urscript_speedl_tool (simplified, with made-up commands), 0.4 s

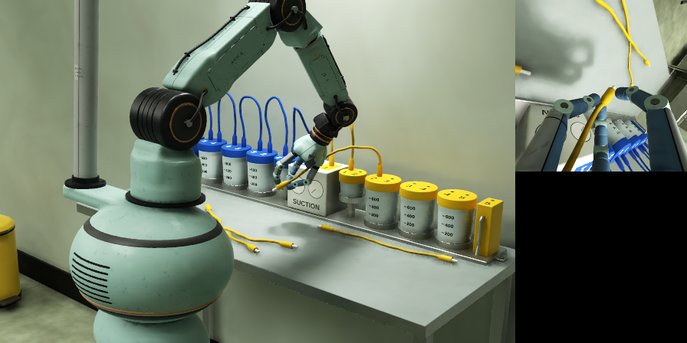R 85 553 1868, -51 84 18, -69 -53 50, 19, tips 0 -10 147, 28 16 147, -9 5 147. Base. Camera 676, 0 27 96, 100 0 0

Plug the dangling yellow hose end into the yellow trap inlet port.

speedl(in_tool([0.006, 0.003, 0.007, 0.18, 0.11, 0.42]), a=5)
rq_move(220)
set_thumb([0.000, 0.000, 0.000])
set_index([0.000, 0.000, 0.000])
set_middle([0.000, 0.000, 0.000])
set_base([0.000, 0.000, 0.000])
